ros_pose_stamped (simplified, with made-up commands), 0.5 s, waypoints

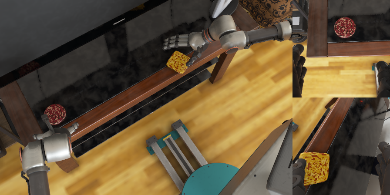R 606 -243 790, 43 54 -72, 71 29 64, 126, tips 0 -75 145, 23 74 147, 0 74 147, -23 74 147. L 688 347 833, 50 -8 -86, -31 -95 -10, 126, tips 0 76 145, 23 -74 147, 0 -74 147, -23 -74 147. Base. Camera 259 308 1891, 26 -26 -93, -71 -70 0
right_pose: {position: {x: 0.6055, y: -0.2431, z: 0.7898}, orientation: {x: 0.468, y: 0.800, z: 0.371, w: 0.053}}
right_gripper: {position: 0.1261}
right_thumb: {thumb_x: 0.0000, thumb_y: -0.0753, thumb_z: 0.1451}
right_index: {index_x: 0.0230, index_y: 0.0737, index_z: 0.1467}
right_middle: {middle_x: 0.0000, middle_y: 0.0737, middle_z: 0.1467}
right_ring: {ring_x: -0.0230, ring_y: 0.0737, ring_z: 0.1467}
left_pose: {position: {x: 0.6879, y: 0.3469, z: 0.8328}, orientation: {x: -0.951, y: 0.165, z: -0.263, w: 0.005}}
left_gripper: {position: 0.1261}
left_thumb: {thumb_x: 0.0000, thumb_y: 0.0757, thumb_z: 0.1449}
left_index: {index_x: 0.0230, index_y: -0.0740, index_z: 0.1466}
left_middle: {middle_x: 0.0000, middle_y: -0.0740, middle_z: 0.1466}
left_ring: {ring_x: -0.0230, ring_y: -0.0740, ring_z: 0.1466}
base: {forward: 0.0000, left: 0.0000, turn_left: 0.000}

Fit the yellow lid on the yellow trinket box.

right_pose: {position: {x: 0.5985, y: -0.2521, z: 0.7721}, orientation: {x: 0.632, y: 0.585, z: 0.506, w: 0.035}}
right_index: {index_x: 0.0230, index_y: 0.0736, index_z: 0.1468}
right_middle: {middle_x: 0.0000, middle_y: 0.0736, middle_z: 0.1468}
right_ring: {ring_x: -0.0230, ring_y: 0.0736, ring_z: 0.1468}
left_pose: {position: {x: 0.7266, y: 0.3417, z: 0.7880}, orientation: {x: -0.892, y: 0.209, z: -0.399, w: -0.020}}
base: {forward: -0.0002, left: 0.0001, turn_left: 0.000}
